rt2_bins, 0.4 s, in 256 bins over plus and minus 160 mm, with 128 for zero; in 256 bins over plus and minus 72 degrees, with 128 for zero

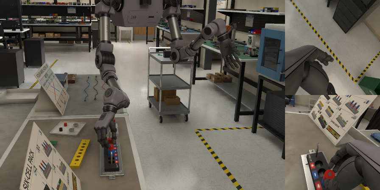R 555 -450 84, 31 11 -94, 36 -93 1, 24, tips 15 27 124, 22 66 125, 5 65 125, -12 42 56, -28 40 51. L 526 349 388, 81 -4 -58, 45 -61 66, 96, tips 15 12 123, 26 -105 124, 5 -106 125, -16 -106 122, -40 -102 103. Base. Camera 1660 -983 672, -81 51 -29, 53 85 2

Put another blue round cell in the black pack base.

0 97 145 163 112 132 150 142 128 121 128 129 135 128 128 135 128 128 126 134 128 128 131 128 128 128 128 128 128 0 128 128 128 128 128 128 128 128 128 128 128 128 128 128 128 128 128 128
